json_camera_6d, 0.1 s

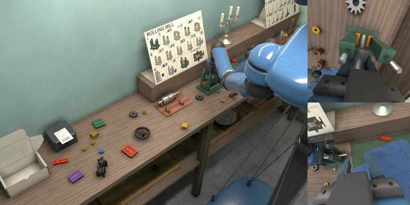R 530 -261 1868, -44 19 88, 77 -42 48, 50. L 356 -143 1907, -1 74 67, -64 -52 57, 41. Base. Camera 1224, 1 -74 -67
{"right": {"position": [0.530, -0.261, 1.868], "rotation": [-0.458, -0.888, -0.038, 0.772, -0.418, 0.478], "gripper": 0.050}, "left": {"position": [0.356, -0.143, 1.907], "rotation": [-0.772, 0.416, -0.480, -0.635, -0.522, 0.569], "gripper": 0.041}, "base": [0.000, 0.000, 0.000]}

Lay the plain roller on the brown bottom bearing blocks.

{"right": {"position": [0.530, -0.261, 1.868], "rotation": [-0.458, -0.888, -0.038, 0.772, -0.419, 0.478], "gripper": 0.050}, "left": {"position": [0.355, -0.141, 1.908], "rotation": [-0.772, 0.416, -0.480, -0.635, -0.522, 0.569], "gripper": 0.054}, "base": [0.000, 0.000, 0.000]}
